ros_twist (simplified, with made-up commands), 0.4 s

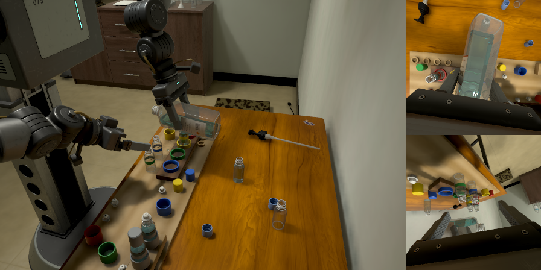R 386 -130 124, 33 75 -57, -91 41 0, 110. L 509 -45 158, 32 -3 -95, -10 -100 0, 59. Base. Camera 794 -728 590, -26 79 -55, 95 31 -2

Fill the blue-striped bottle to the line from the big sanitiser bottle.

right_twist: {linear: {x: 0.000, y: 0.000, z: 0.000}, angular: {x: 0.00, y: 0.00, z: 0.00}}
right_gripper: {position: 0.110}
left_twist: {linear: {x: 0.007, y: -0.024, z: -0.070}, angular: {x: 0.00, y: -0.02, z: 0.00}}
left_gripper: {position: 0.053}
cmd_vel: {linear: {x: 0.000, y: 0.000}, angular: {z: 0.000}}
